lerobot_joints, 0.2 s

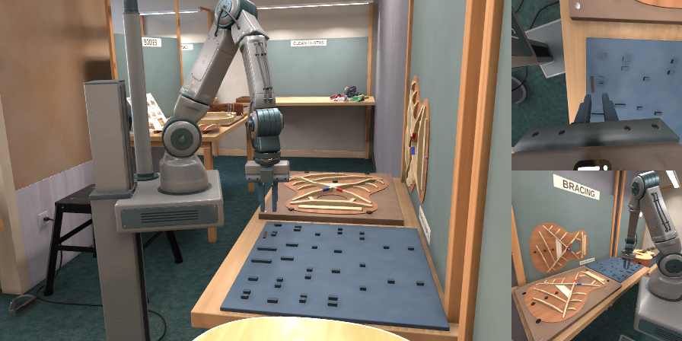R joints -3 24 -55 139 38 33 19, 286 -228 92, 0 1 -100, 98 -20 0, 20. Torso joints 564. Base. Camera 134 -1399 482, 10 97 -24, 99 -11 -3
{"j1.pos": -3.4, "j2.pos": 23.8, "j3.pos": -55.1, "j4.pos": 138.8, "j5.pos": 38.0, "j6.pos": 33.5, "j7.pos": 18.6, "grip.pos": 18, "t1.pos": 564.2, "forward.pos": 0.0, "left.pos": 0.0, "turn_left.pos": 0.0}

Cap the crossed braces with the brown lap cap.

{"j1.pos": 1.7, "j2.pos": 25.2, "j3.pos": -53.3, "j4.pos": 139.0, "j5.pos": 40.3, "j6.pos": 32.0, "j7.pos": 14.8, "grip.pos": 18, "t1.pos": 564.2, "forward.pos": 0.0, "left.pos": 0.0, "turn_left.pos": 0.0}
